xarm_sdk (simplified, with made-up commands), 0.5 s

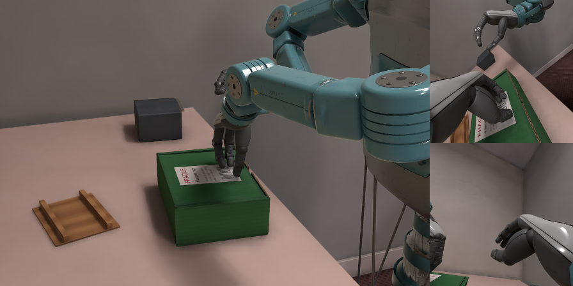R 429 -213 168, 90 34 -27, 38 -31 87, 16, tips 16 32 124, 21 62 125, 4 63 125. L 464 -46 87, 0 0 -100, -14 99 0, 26, tips 15 -26 125, 21 -67 125, 4 -67 125. Base. Camera 733 835 525, -24 -89 -39, -97 26 0
right.set_servo_cartesian([429.1, -213.4, 168.3, 107.4, -24.1, 103.5])
right.set_gripper_position(141)
right.move_thumb(15.6, 31.5, 124.1)
right.move_index(20.8, 62.1, 125.1)
right.move_middle(3.9, 62.8, 124.9)
left.set_servo_cartesian([464.5, -46.3, 87.5, 180.0, 0.0, -171.9])
left.set_gripper_position(228)
left.move_thumb(14.8, -26.3, 124.6)
left.move_index(20.9, -66.9, 125.5)
left.move_middle(4.4, -67.2, 125.1)
base.move(0.0, 0.0, 0.0)

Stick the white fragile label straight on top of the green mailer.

right.set_servo_cartesian([429.3, -213.4, 168.4, 107.4, -24.1, 103.5])
right.set_gripper_position(526)
right.move_thumb(15.5, 9.0, 124.2)
right.move_index(20.8, 84.1, 125.1)
right.move_middle(3.8, 84.3, 124.9)
left.set_servo_cartesian([465.1, -38.3, 119.4, 180.0, 0.0, -170.4])
left.set_gripper_position(620)
left.move_thumb(15.6, -4.1, 124.5)
left.move_index(20.9, -89.5, 125.3)
left.move_middle(3.7, -89.9, 125.7)
